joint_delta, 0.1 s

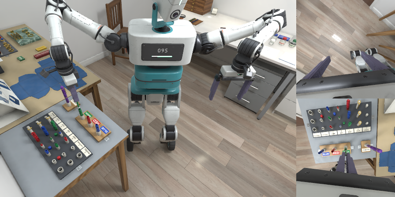R joints 31 123 -34 130 -68 74 -101, 264 -433 174, 0 0 -100, -87 -50 0, 7. L joints -17 120 34 126 121 -85 48, 327 295 242, 0 0 -100, 0 -100 0, 128. Torso joints 342. Base. Camera 919 -120 831, -70 6 -71, 4 100 4

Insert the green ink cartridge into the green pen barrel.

R492491482506479481508493 B500500500
